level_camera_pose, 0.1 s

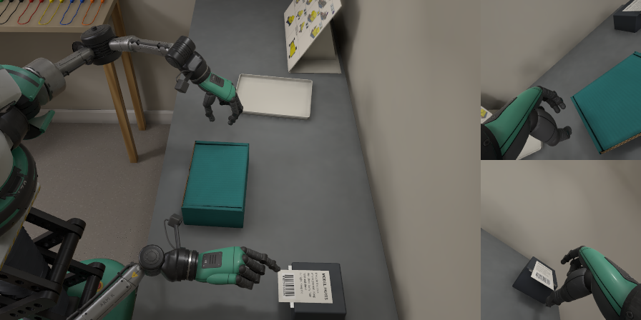R 31 841 449, 68 74 -2, 73 -68 -2, 50, tips 15 3 127, 15 91 125, 6 44 74, -10 40 66, -21 39 59. L -58 819 913, -4 100 0, -100 -4 8, 36, tips 15 -21 124, 24 -72 125, 6 -72 125, -10 -40 66, -21 -39 60. Base. Camera 973, -1 73 68, 100 1 0
R508710362568574498573432498050t500500500i500500500m500500500r500500500l500500500 L486705478496600500400496508036t500500500i500500500m500500500r500500500l500500500 B500500500

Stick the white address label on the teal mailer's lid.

R510718363573568497568427497045t500502497i499489500 Li501500500l500499500
